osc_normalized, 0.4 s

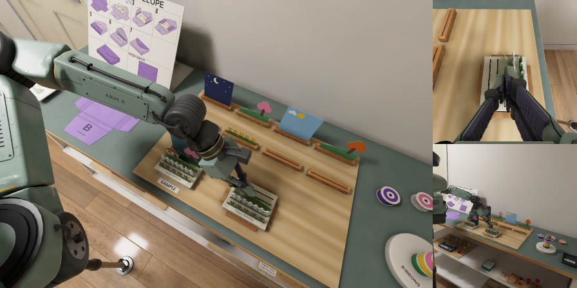R 588 -186 93, 14 -67 -73, -98 -20 0, 1. Base. Camera 382 -220 583, 44 31 -84, 64 -76 6

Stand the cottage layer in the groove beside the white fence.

[-0.004, 0.021, -0.059, -0.078, -0.013, 0.000, 1.00, 0.000, 0.000, 0.000]
